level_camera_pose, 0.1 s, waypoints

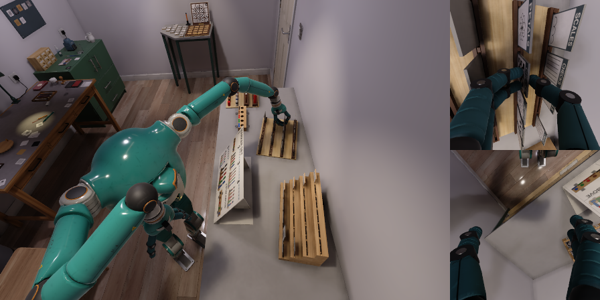R -231 675 247, 0 100 0, 61 0 79, 126, tips 0 -75 146, 12 74 147, -12 74 147. L 296 966 1038, 37 92 -10, 90 -38 -22, 7, tips 0 13 146, 12 -11 147, -12 -12 147. Base. Camera 1041, -6 76 65, 100 8 0
R442669312500600500561500579126t500500500i500500500m500500500 L574742509537592490590462478007t500500500i500500500m500500500 B500500500

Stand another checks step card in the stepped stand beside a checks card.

L574742509538592490589461477002t500497500i500504500m500503500
